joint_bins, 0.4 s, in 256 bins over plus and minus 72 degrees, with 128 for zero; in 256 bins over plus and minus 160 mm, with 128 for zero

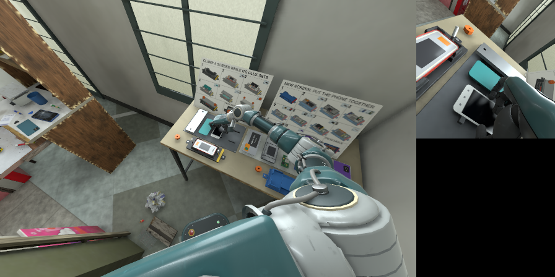R joints 31 46 -44 75 78 -47 -41, 567 -241 6, 0 0 -100, 69 72 0, 30, tips 16 16 107, 16 79 108, 6 43 74, -10 40 66, -22 39 59. Torso joints 837. Base. Head -18 57. Camera 119 -27 691, 51 -17 -84, -32 -95 0

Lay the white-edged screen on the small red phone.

128 128 128 128 128 128 128 42 128 131 127 128 125 127 128 128 124 128 128 124 128 128 125 128 128 128 128 128 128
